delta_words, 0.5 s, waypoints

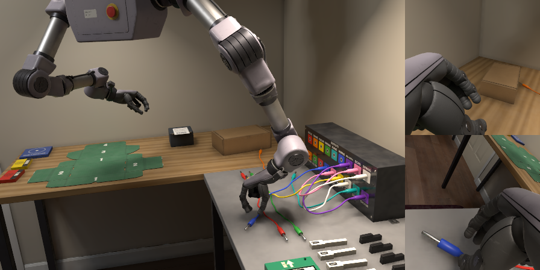R 126 554 1006, -7 100 -6, -85 -2 53, 22, tips 15 28 124, 22 66 125, 5 65 125, -11 40 66, -27 37 60. L -278 344 1554, 63 75 -20, -51 21 -83, 22, tips 15 -28 124, 22 -65 125, 5 -66 125, -11 -40 66, -27 -38 59. Base. Camera 596, -2 29 96, 100 6 0

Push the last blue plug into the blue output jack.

R left 4 down 29 near 7 tipaway 0 open 1t500500500i500500500m500501500r500500500l500500500 L right 0 open 1t500500501i500500500m500499499r500500500l500500500 B500500500
